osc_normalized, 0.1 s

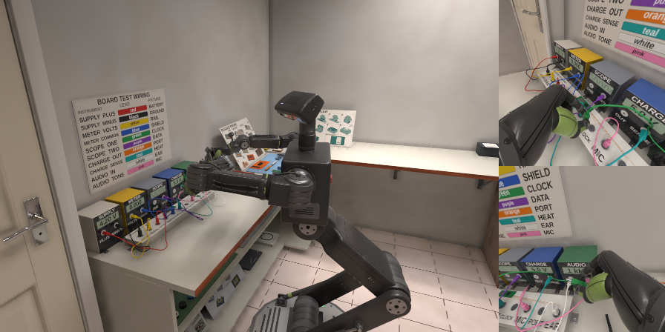R 539 -312 153, 37 64 -68, 92 -36 17, 1, tips 15 36 124, 16 58 125, 6 45 62, -10 43 56, -22 42 50. L 539 -56 115, 57 -38 -73, -56 -83 0, 1, tips 14 -35 124, 17 -57 126, 7 -45 63, -10 -43 56, -22 -42 51. Base. Camera -31 1147 665, 22 -92 -32, -97 -22 -2

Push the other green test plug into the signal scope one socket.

[0.017, -0.012, -0.025, 0.025, 0.014, -0.035, 1.00, 0.000, 0.000, 0.000, -0.001, 0.010, 0.002, 0.000, 0.000, 0.000, 0.000, 0.000, 0.000, 0.000, 0.000, 0.000, 0.000, -0.002, -0.043, -0.002, 0.001, 0.004, 0.99, 0.000, 0.000, 0.000, 0.000, 0.000, 0.000, 0.000, 0.000, 0.000, 0.000, 0.000, 0.000, 0.000, 0.000, 0.000, 0.000, 0.000, 0.000]
